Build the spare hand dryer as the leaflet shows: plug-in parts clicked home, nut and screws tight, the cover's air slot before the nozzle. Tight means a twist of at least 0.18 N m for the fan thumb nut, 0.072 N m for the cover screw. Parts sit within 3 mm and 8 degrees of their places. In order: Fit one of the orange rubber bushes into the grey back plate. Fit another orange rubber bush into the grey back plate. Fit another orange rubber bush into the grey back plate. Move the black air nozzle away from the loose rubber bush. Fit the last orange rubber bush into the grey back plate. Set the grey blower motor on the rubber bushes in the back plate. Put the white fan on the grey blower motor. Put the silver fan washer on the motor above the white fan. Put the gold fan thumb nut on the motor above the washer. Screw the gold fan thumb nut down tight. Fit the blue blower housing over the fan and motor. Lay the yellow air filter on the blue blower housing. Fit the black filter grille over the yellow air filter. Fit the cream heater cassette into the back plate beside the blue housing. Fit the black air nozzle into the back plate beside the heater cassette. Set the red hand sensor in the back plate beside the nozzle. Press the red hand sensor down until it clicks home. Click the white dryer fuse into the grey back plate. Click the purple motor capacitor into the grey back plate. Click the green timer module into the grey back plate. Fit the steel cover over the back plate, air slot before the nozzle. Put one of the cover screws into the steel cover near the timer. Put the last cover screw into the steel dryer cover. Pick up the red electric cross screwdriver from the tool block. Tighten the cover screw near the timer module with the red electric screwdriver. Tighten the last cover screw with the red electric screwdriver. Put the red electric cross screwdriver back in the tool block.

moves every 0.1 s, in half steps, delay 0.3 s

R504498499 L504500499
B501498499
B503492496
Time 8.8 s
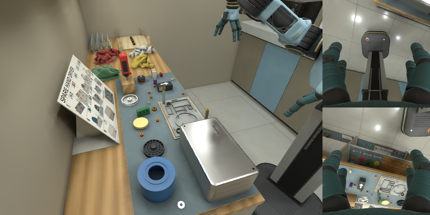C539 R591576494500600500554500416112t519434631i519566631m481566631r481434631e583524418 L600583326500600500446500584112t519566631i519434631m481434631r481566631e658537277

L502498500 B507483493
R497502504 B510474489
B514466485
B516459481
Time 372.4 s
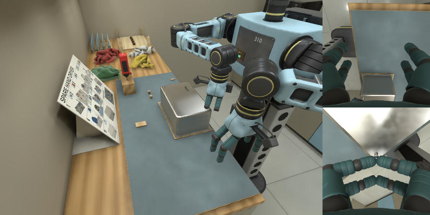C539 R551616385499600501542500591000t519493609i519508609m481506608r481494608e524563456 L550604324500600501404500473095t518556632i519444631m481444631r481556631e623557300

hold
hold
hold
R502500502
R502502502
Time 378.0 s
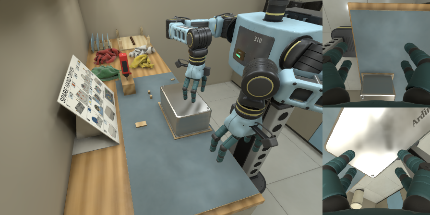C539 R531605400502600499557500582069t519458631i519543631m481543631r481455632e519560474 L550604325500600501404500473095t518556632i519444631m481444631r481556631e623557300

R385492593498530498500t500511499i500482498m500482498r500518498
R385492593498530498500t500504499i500494499m500494499r500505499
R385492593498528498500t500498500i500504500m500503500r500497500
R387492593498528498500
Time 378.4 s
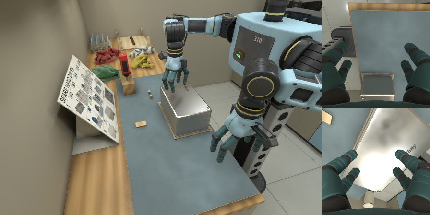C539 R513603415504600497569500572061t519461631i519538631m481539631r481461631e519560491 L550604324500600501404500473095t518556632i519444631m481444631r481556631e623557300

R387494593498528498500
R387494593498530500500
R387494593496530499500
R387494593496528499500
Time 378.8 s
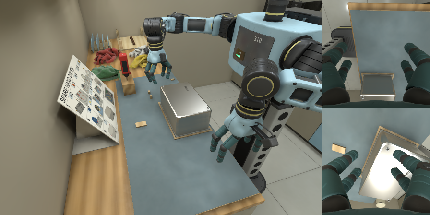C539 R492602432506600494581499559060t519462631i519538631m481538631r481462631e521561503 L550604325500600501404500473095t518556632i519444631m481444631r481556631e623557300

R387496593496528499500
R387496591498528500500
R390496589498528500500
R397496585498526502500
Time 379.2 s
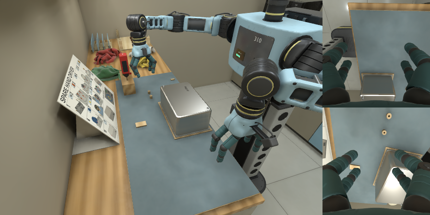C539 R476601445506599491588499547061t519461631i519539631m481539631r481461631e522561506 L550604325500600501404500473095t518556632i519444631m481444631r481556631e623557300

R413498571498522502500
R433498555498518502500
R459498533500512502500
hold
